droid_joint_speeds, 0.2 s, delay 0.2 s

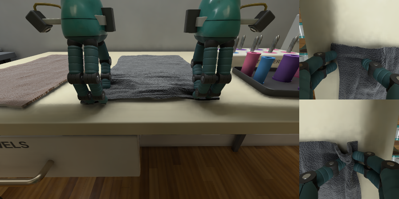R joints 99 57 -68 120 85 -91 -95, 420 -103 817, 0 -1 -100, -100 -1 0, 10, tips 0 -13 143, 12 13 145, -12 14 145. L joints 95 54 -63 120 -96 94 86, 416 95 819, -1 -1 -100, 100 0 -1, 42, tips 0 30 145, 12 -29 147, -12 -29 147. Torso joints 380. Base. Head 0 30. Camera 185 0 928, 87 0 -50, 0 -100 0

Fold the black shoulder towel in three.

[0.00, 0.00, 0.00, 0.00, 0.00, 0.00, 0.00, 0.63, 0.000, -0.019, 0.002, 0.000, 0.022, 0.005, 0.000, 0.017, 0.005, 0.01, 0.00, 0.01, 0.01, 0.01, 0.01, 0.01, 0.60, 0.000, 0.000, 0.000, 0.000, 0.005, -0.005, 0.000, 0.000, 0.000, 0.000, 0.000, 0.000, 0.00, 0.00, 0.00]
